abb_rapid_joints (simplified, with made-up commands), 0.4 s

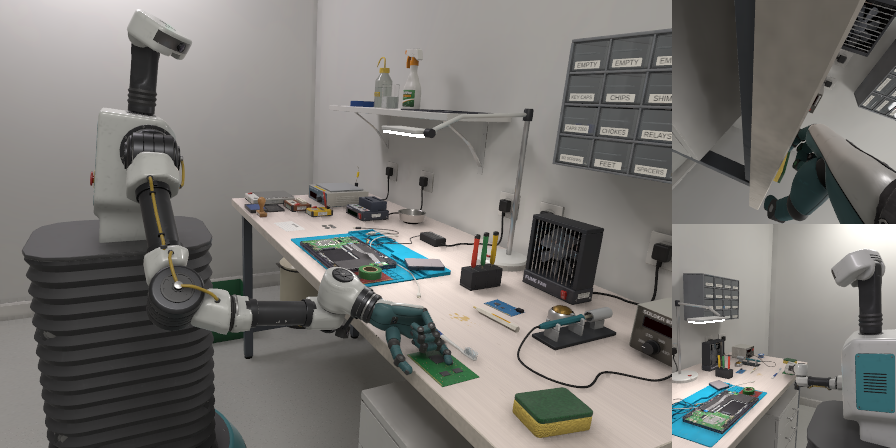R joints 3 47 86 -26 -49 9, 458 -661 9, -3 -93 -38, 100 -3 1, 47, tips 15 4 122, 14 88 123, 6 44 74, -10 40 66, -21 40 59. Torso joints 240. Camera -15 -1268 460, 41 88 -26, 91 -41 4
MoveAbsJ [2.7,47.3,85.9,-26.4,-49.4,9.1], v10, fine, tool0;
g_MoveTo 46.6;
Set_thumb [14.8,4.4,122.4];
Set_index [14.0,88.4,123.2];
Set_middle [6.0,43.8,74.0];
Set_ring [-9.7,40.3,66.0];
Set_little [-21.2,39.6,59.5];
Set_torso [239.7];

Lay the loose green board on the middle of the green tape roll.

MoveAbsJ [4.5,55.8,92.3,-0.7,-55.0,3.7], v300, fine, tool0;
g_MoveTo 46.8;
Set_thumb [14.6,5.1,122.3];
Set_index [15.4,88.2,123.2];
Set_middle [6.0,43.8,74.1];
Set_ring [-9.8,40.6,65.5];
Set_little [-21.8,39.7,58.9];
